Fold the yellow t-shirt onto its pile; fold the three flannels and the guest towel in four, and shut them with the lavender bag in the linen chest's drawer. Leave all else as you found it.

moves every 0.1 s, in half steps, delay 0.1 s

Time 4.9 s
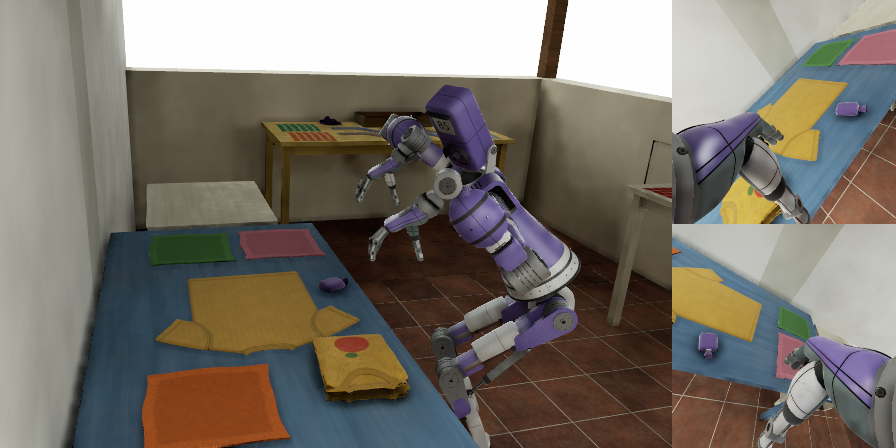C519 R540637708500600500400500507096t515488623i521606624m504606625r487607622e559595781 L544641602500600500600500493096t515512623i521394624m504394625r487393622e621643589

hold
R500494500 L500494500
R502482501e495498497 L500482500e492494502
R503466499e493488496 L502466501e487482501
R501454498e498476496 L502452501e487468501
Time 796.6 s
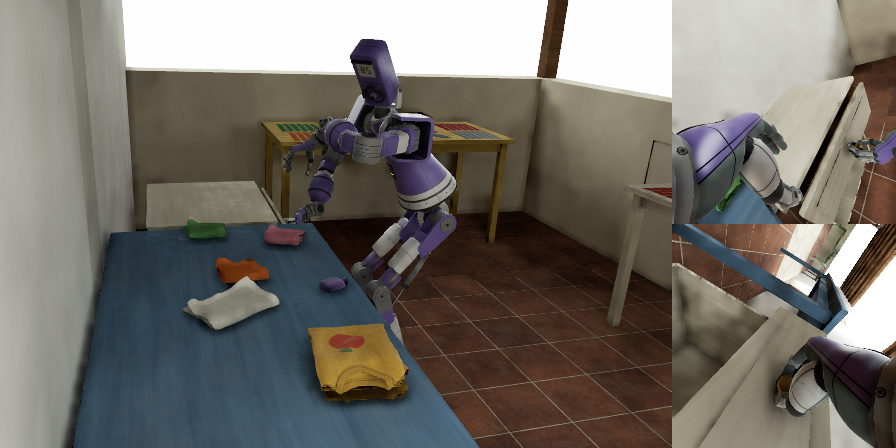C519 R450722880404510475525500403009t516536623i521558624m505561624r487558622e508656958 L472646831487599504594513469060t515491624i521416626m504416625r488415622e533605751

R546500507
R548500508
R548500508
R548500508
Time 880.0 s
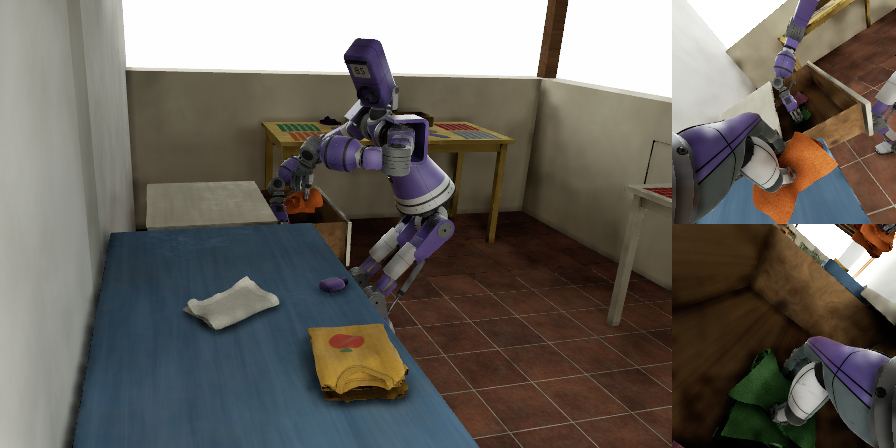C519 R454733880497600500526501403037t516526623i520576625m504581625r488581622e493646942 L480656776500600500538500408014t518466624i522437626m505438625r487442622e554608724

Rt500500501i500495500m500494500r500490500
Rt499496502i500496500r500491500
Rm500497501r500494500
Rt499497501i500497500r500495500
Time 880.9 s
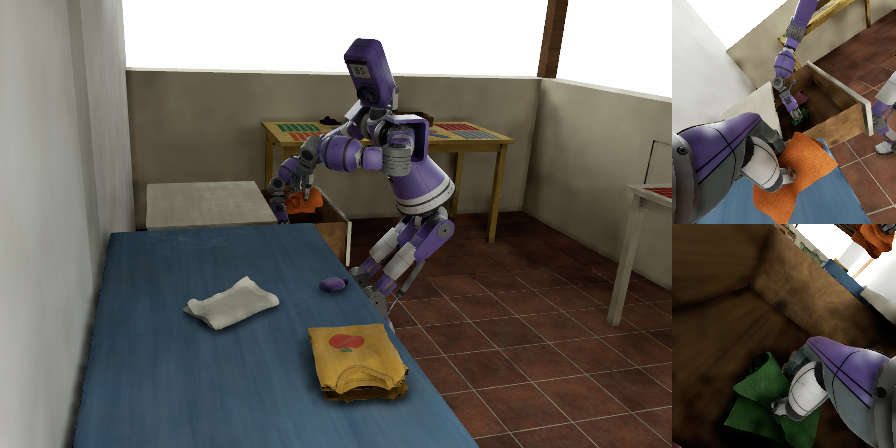C519 R454733880497600500526501403028t516528624i520570625m504571625r487566622e493646942 L480656776500600500538500408014t518466624i522437626m505438625r487442622e554608724

Rt499491501i501506501m500506501r500508500
Rt499484500i500513500m500512500r500516500
Rt500483500i500514500m500513500r500517500
Rt500485500i500512500m500511500
Rt500489500i500508499m500507500
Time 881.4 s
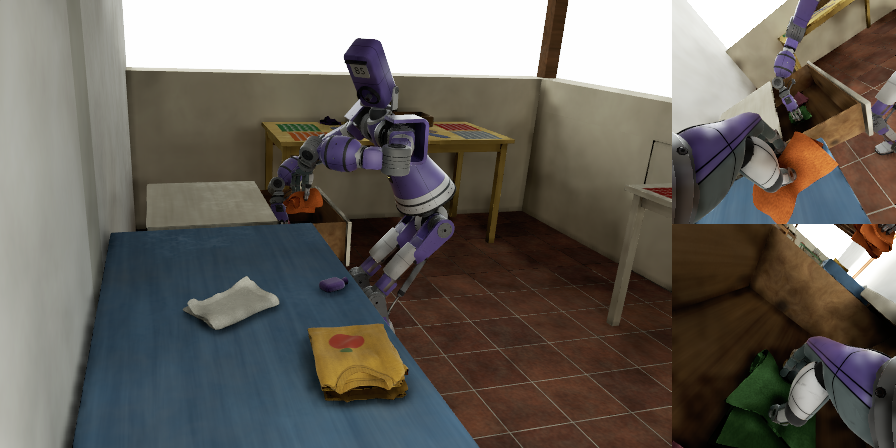C519 R454733880497600500526501403055t515513624i521583626m504583625r487582622e493646942 L480656776500600500538500408014t518466624i522437626m505438625r487442622e554608724

Rt500492500i500505499r500502500
hold
Ri500499500
R500502500t500507500i500495501m500499500r500496500
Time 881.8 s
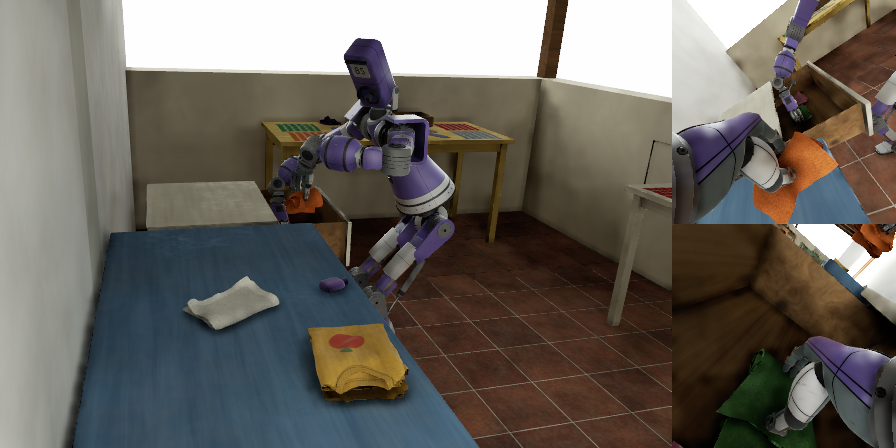C519 R454733880497600500526501403068t515505624i521589625m504588625r487586622e493646942 L480656776500600500538500408014t518466624i522437626m505438625r487442622e554608724

Rt501518499i500489500m500496499
Rt502528497i500485499m500492499
Rt502525496i500486499m500492499r500497500
R500502500t501513498m500492500r500493500
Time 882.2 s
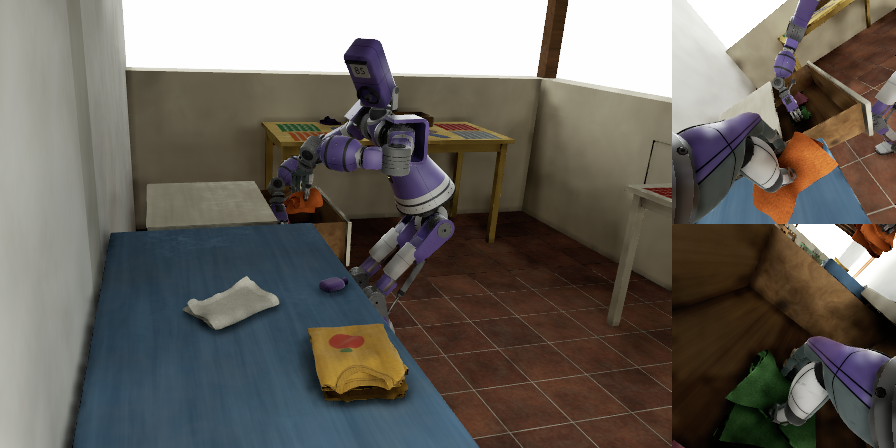C519 R454733880497600500526501403035t516528622i521575625m504581624r487581622e493646942 L480656776500600500538500408014t518466624i522437626m505438625r487442622e554608724

Rt500503500i500494500m500493500r500490500
R500502500t499498501i500496500r500491500
Rt499497501i500497500r500493500
Rm500498501r500495500
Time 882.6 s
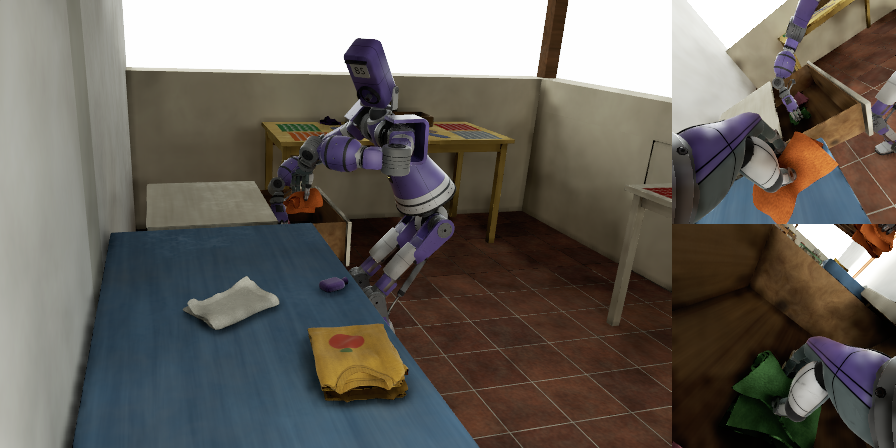C519 R454733880497600500526501403030t516528623i521572625m504574624r487571622e493646942 L480656776500600500538500408014t518466624i522437626m505438625r487442622e554608724

Rt499498501i500499500
Rt500498501
Rm500499500r500498500
hold
Rt500499500
Rt499498500
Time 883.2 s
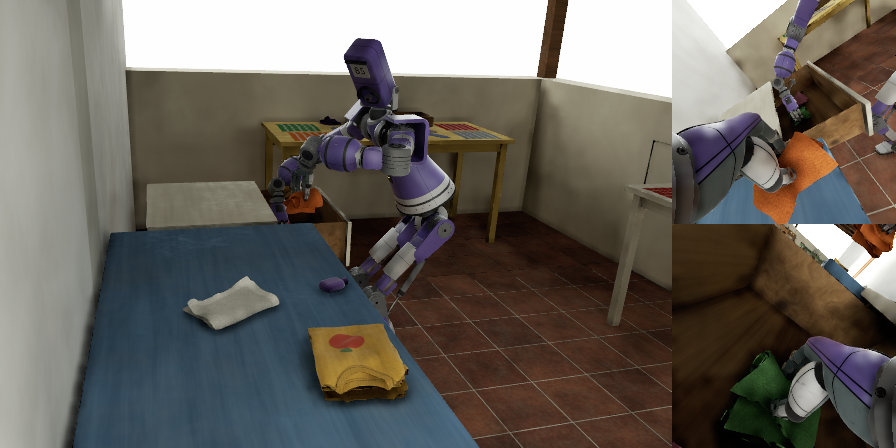C519 R454733880497600500526501403032t515525624i521571625m504573625r487568622e493646942 L480656776500600500538500408014t518466624i522437626m505438625r487442622e554608724

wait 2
R499500502
R499498502498500499500
R500496500
R500496500
R500494500
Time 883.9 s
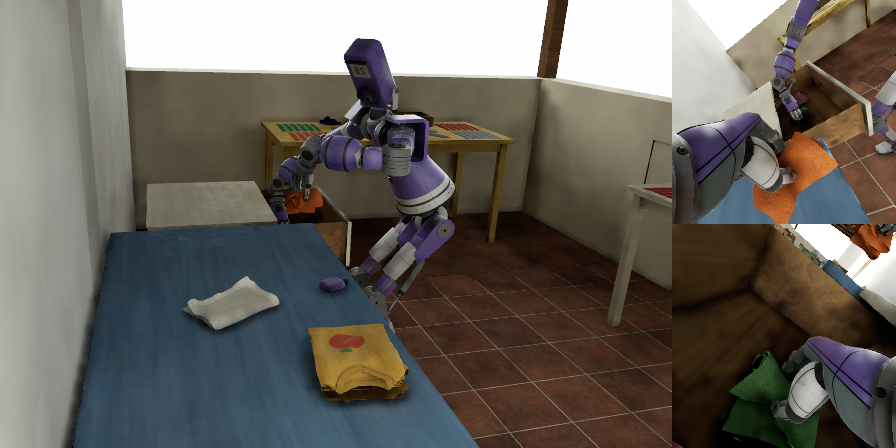C519 R454733880497600499526500403033t515524624i521571625m504573625r487568622e493645942 L480656776500600500538500408014t518466624i522437626m505438625r487442622e554608724

R500494500
R498492499
R498492499
R500490500
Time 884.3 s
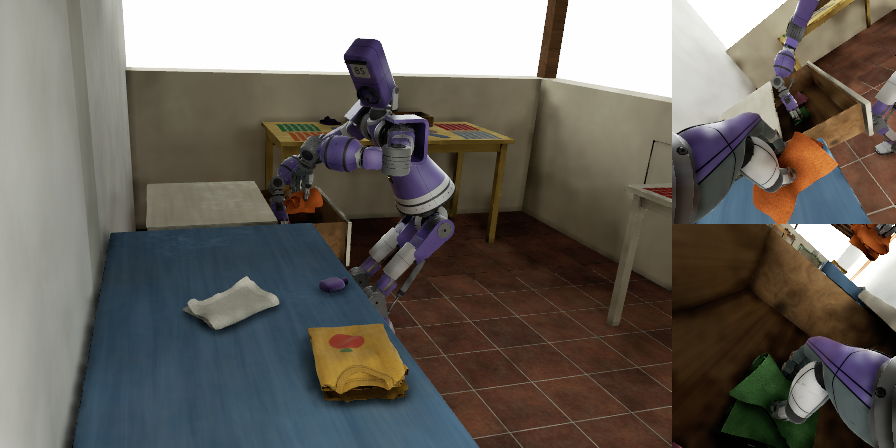C519 R454732880497600499526500403033t515524624i521571625m504573625r487568622e493645943 L480656776500600500538500408014t518466624i522437626m505438625r487442622e554608724

R500488500
R500482500
R502476501
R503468502
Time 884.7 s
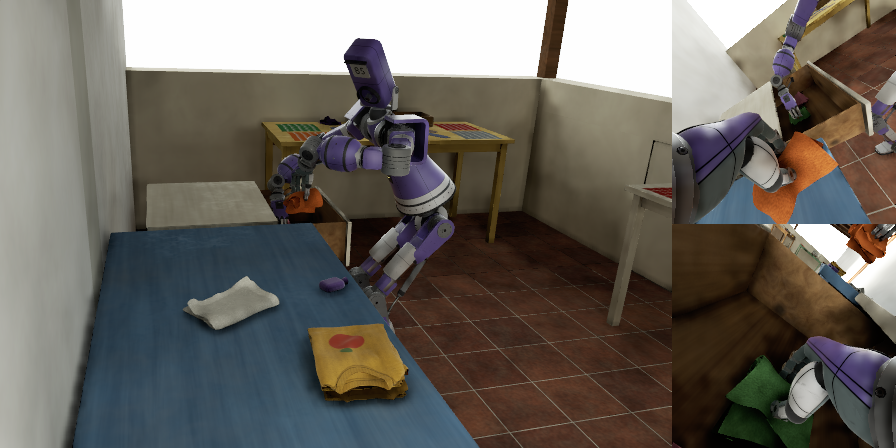C519 R454728880497600499526500403033t515524624i521571625m504573625r487567622e494643945 L480656776500600500538500408014t518466624i522437626m505438625r487442622e554608724

R504462501t500493500i500506500m500504500r500510500
R504458501t500487500i500512500m500510500r500511500
R504466501t500486500i500513500m500512500r500516500
hold
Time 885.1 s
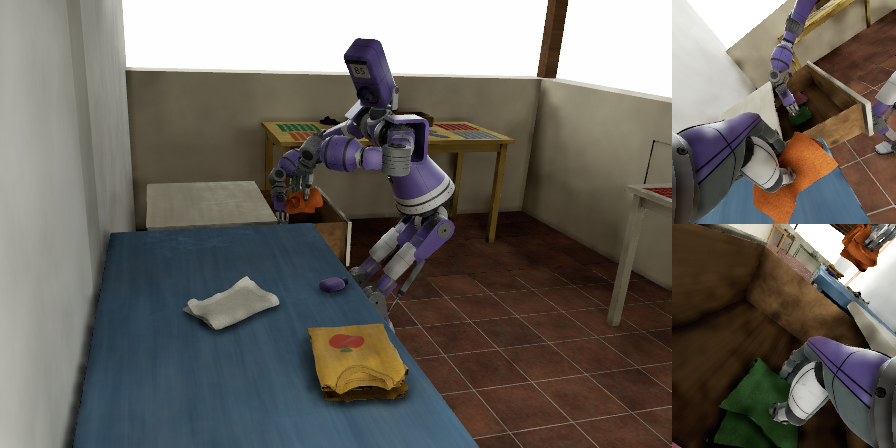C519 R454720880497600499526500403049t515515624i521579625m504579625r487577622e494639948 L480656776500600501538500408014t518466624i522437626m505438625r487442622e554608724

hold
R500500500
hold
R502492501
